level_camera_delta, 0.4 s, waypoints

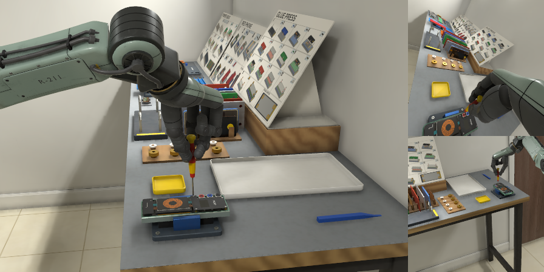R -23 287 695, 5 99 11, 56 -12 82, 1, tips 22 45 148, 31 66 150, 8 63 149, -14 50 69. Base. Camera 425, 0 35 94, 100 0 0

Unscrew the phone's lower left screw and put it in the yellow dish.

R504501500500430501499t502506498i498494498m500500500r500500500 B500500500
